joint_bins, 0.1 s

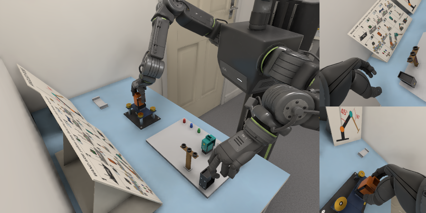R joints 123 0 -136 90 104 -80 141, 528 -72 93, 1 -2 -100, 37 -93 2, 35, tips 13 15 105, 20 63 105, 5 63 105, -8 34 56, -18 33 49. L joints 110 100 -96 125 79 -70 26, 415 411 157, 0 0 -100, -100 0 0, 32, tips 13 -17 105, 20 -62 105, 5 -62 105, -9 -34 56, -18 -33 50. Torso joints 567. Base. Camera 634 656 557, -21 -79 -57, -96 29 -4

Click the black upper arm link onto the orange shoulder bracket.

132 127 128 128 132 127 125 111 128 128 128 128 128 128 128 128 128 128 128 128 128 128 129 128 128 128 128 128 128 128 102 128 128 128 128 128 128 128 128 128 128 128 128 128 128 128 128 128 128 128
